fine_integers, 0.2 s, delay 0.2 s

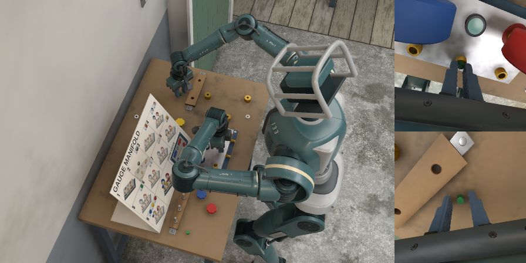R 561 -243 18, 0 1 -100, 50 87 0, 28. L 310 2 74, -12 -1 -99, 9 -100 0, 10. Base. Camera 80 984 1784, 17 -51 -85, -95 -30 -1
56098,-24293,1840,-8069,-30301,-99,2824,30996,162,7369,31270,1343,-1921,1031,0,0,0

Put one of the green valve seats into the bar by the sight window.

56096,-24318,1800,-8071,-30303,-96,24,30998,158,7352,31271,1343,-1921,2531,-9,12,3
